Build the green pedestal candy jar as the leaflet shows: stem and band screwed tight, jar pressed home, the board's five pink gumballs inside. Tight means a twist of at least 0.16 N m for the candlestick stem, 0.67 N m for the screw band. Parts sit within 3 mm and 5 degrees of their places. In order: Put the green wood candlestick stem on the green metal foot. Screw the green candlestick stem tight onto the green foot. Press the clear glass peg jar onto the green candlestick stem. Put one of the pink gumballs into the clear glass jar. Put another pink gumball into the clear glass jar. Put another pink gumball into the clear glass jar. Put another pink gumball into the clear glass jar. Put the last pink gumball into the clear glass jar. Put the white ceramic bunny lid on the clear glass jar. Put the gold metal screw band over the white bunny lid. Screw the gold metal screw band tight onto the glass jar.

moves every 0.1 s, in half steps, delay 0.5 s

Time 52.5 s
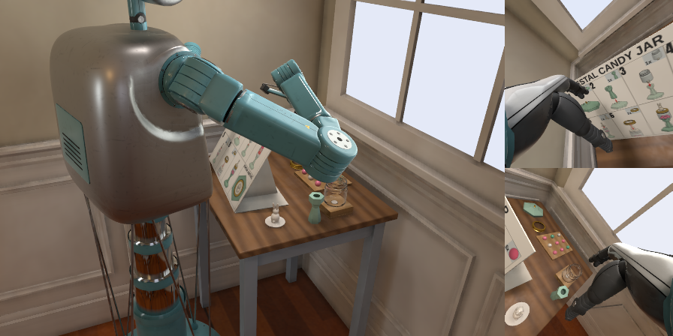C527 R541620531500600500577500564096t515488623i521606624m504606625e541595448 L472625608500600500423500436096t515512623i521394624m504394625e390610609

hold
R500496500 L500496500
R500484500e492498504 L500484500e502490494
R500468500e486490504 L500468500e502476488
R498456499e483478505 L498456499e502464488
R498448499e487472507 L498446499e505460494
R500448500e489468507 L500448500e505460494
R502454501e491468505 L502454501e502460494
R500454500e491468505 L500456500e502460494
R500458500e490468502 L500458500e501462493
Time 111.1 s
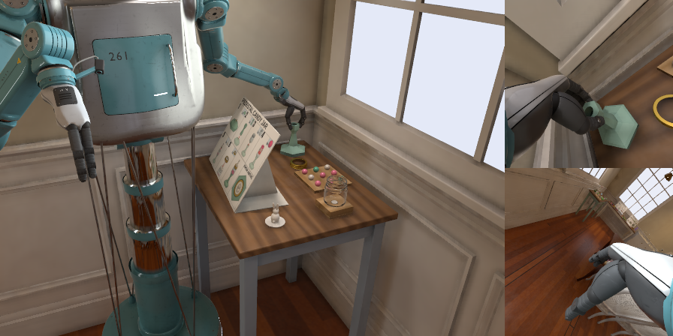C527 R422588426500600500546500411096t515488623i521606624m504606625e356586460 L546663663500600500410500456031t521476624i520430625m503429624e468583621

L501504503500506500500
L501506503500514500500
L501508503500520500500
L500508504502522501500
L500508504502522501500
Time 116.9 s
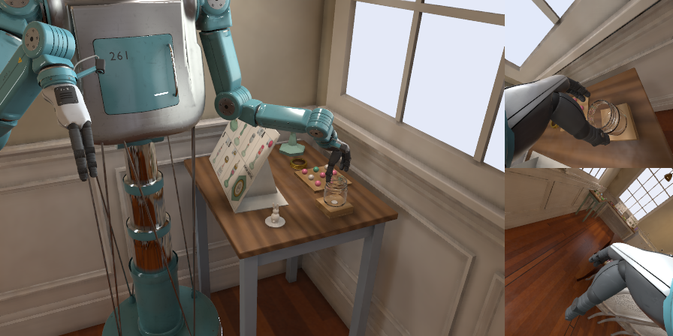C527 R422588426500600500546500411096t515488623i521606624m504606625e356586460 L569658547500600500434500425084t515503624i521404625m504404626e486604560

L505522503t500496500i500503500m500502500e512498511
L505532503t500495501m500501500e519498521
L504536502t500486501i500508501m500504500e519498521
L500532500t500497500i500503500m500504500e514496516
L500522500t500494500i500505501m500502500e512496513
L500512500t500503500i500499500m500501500e508498511
L500506500t500496500i500505500m500506500e506498510
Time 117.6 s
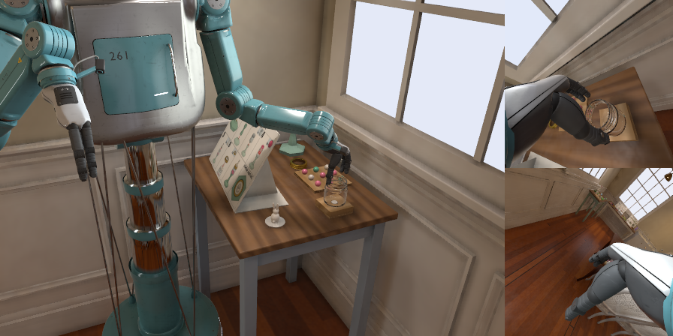C527 R422588426500600500546500411096t515488623i521606624m504606625e356586460 L569660547500600500434500425083t515502624i521405625m504404626e487604561

Lt500492500i500508500m500512500
Li500509499
Lt500496500i500502500m500501500
Lt501484499i500508500m500502499
Lt502472495i499516498m500506498
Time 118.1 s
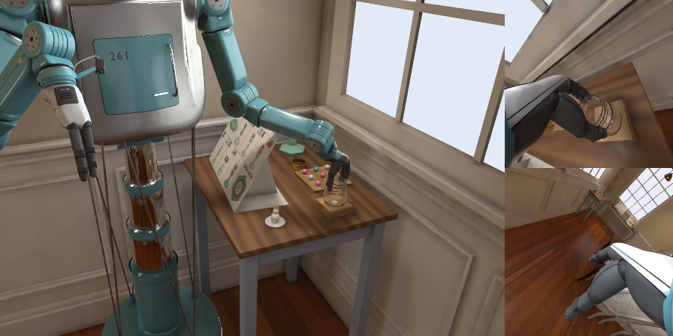C527 R422588426500600500546500411096t515488623i521606624m504606625e356586460 L570667547500600500434500425069t515494625i521411626m504408626e491603565

Lt502472495i499518498m500509498
Lt502469493i499522496m501513497
Li499523497m501514498
Lt501469493
hold
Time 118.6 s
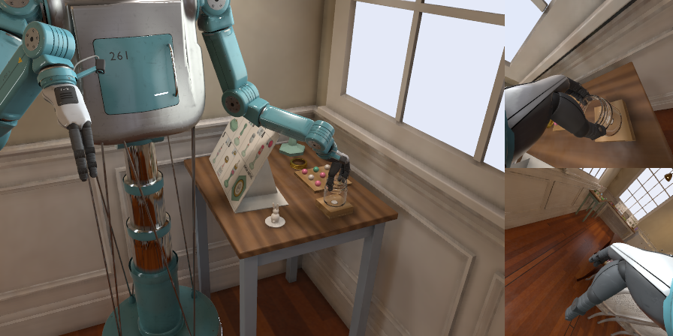C527 R422588426500600500546500411096t515488623i521606624m504606625e356586460 L570667547500600500434500425059t515489625i521415626m504415625e491603566

L500496500
L500478500t501470494i499520497m500512498
L499460502t501471494m500511498
L496454512499498502500t501472495i500518498
L495456527499494502500t501473495m501510498
L490458555500490500500t502474495i500517498e490500546
L484462580500488500500e485498566
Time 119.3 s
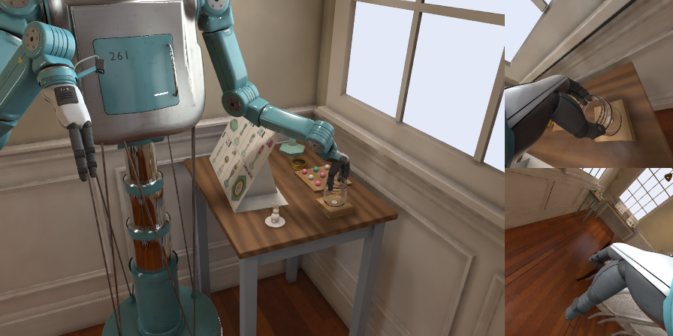C527 R422588426500600500546500411096t515488623i521606624m504606625e356586460 L570667547500600500434500425057t515488625i521417626m504416625e491603566

L481466596500486500500t502475496e482496571
L479470599500484500500t502474496e476494564
L479472599502484501500e474492556
L479472599502484501500e472492551
L478472601500484500500e472490551
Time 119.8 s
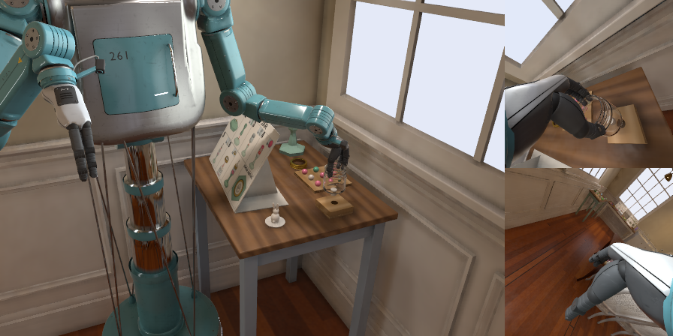C527 R422588426500600500546500411096t515488623i521606624m504606625e356586460 L568656553500600500437499422057t515489625i522417626m504416625e489604571

L476474600500486500500t502473495
L478474601502486501500
L478476601502484501500t502472495i498518498
L478476601500484500500t502470494i498519497m500511498
L478476601500484500500e479480541
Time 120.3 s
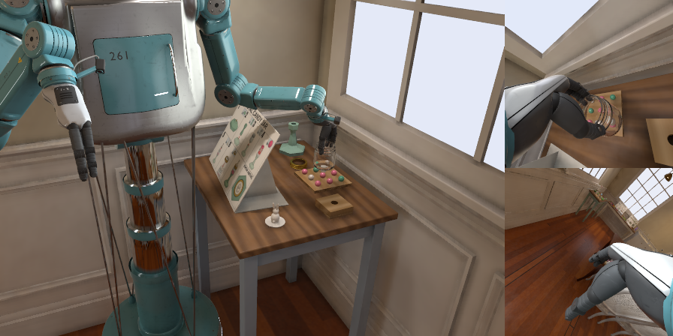C527 R422588426500600500546500411096t515488623i521606624m504606625e356586460 L563648580500600500449500414057t515489625i522417625m504417625e483602588

L478476601502484501500e484478541
L480478602503484499500e486480538
L478478601503484499500e487480534
L477478603502484501500t502472495i500518498
L477480603502486501500
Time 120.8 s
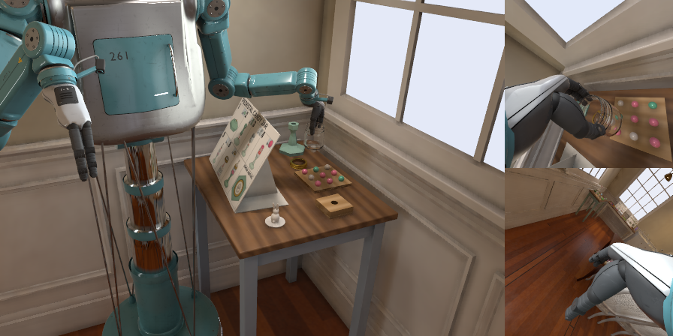C527 R422588426500600500546500411096t515488623i521606624m504606625e356586460 L557642607500600499461499408057t515489624i521417625m504417625e476598599

L477482603500486500500t502473495i500517498m501510498
L478484601500486500500t502474496i499517498
L480486597501484498500
L484494581503486499500e505478525
L486504563502490501500i499516498
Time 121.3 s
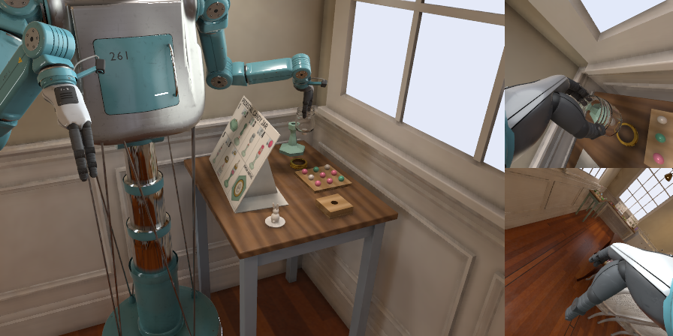C527 R422588426500600500546500411096t515488623i521606624m504606625e356586460 L552636634500600500475500403057t515489624i521417625m504417625e472593609

L492514534
L497520510t501473495i499517498
L500514500
Lt501472495i499518498
L498500499t502470494i499519497m500511498
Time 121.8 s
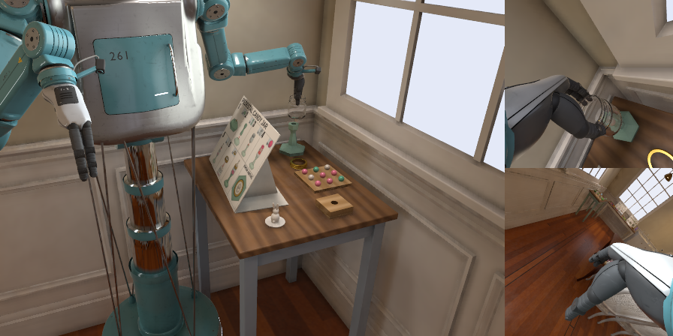C527 R422588426500600500546500411096t515488623i521606624m504606625e356586460 L547633658500600499487499401057t515489625i521417625m504417625e472587617

Lt502469494i499520497
hold
Lt502470494i499519497m501511498
hold
Lt501472495i499518498
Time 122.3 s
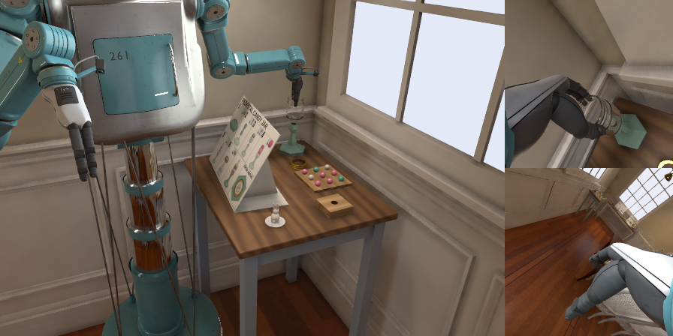C527 R422588426500600500546500411096t515488623i521606624m504606625e356586460 L545636665499600500490500400057t515489624i521417625m504417625e473586617

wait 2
L500500500t501473496i500517498m501510499
L498504499
L498508499
L498510499m500510498
L500508500t502472495i499518498m500511498
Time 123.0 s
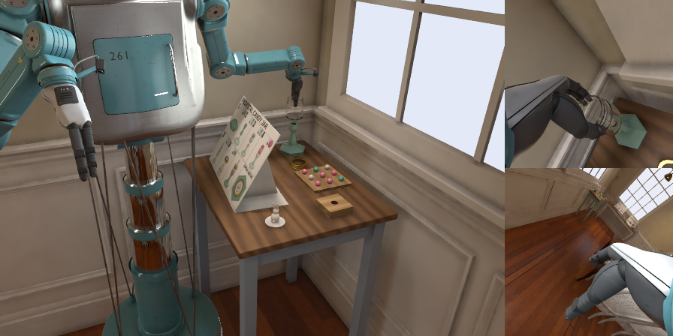C527 R422588426500600500546500411096t515488623i521606624m504606625e356586460 L545636664499600500490500400057t515489625i521417625m504417625e473587617

L500508500t502469494i498519498
L500508500t502468493i498520497
L500508500m500512498
L500508500i499521497
L500508500
